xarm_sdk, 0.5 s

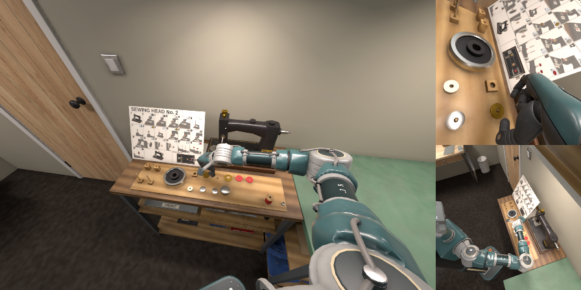R 559 -131 54, 1 -1 -100, 92 38 1, 27, tips 16 18 106, 16 75 107, 7 44 74, -10 40 66, -21 39 59. Base. Head -21 44. Camera 131 -33 654, 68 -25 -69, -35 -94 0
arm.set_servo_cartesian([559.2, -131.4, 54.1, 179.6, 0.9, 112.6])
arm.set_gripper_position(236)
arm.move_thumb(16.3, 18.1, 106.4)
arm.move_index(16.2, 75.5, 107.4)
arm.move_middle(6.6, 44.0, 73.7)
arm.move_ring(-10.1, 40.4, 65.7)
arm.move_little(-21.5, 38.6, 59.4)
base.move(0.0, 0.0, 0.0)
head.move(-20.6, 43.7)

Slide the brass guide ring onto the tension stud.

arm.set_servo_cartesian([559.9, -127.2, 34.1, 180.2, -0.2, 110.7])
arm.set_gripper_position(237)
arm.move_thumb(16.2, 17.9, 106.3)
arm.move_index(16.0, 75.6, 107.4)
arm.move_middle(6.6, 44.0, 73.8)
arm.move_ring(-10.1, 40.3, 65.8)
arm.move_little(-20.8, 38.7, 58.8)
base.move(-0.2, 0.0, 0.0)
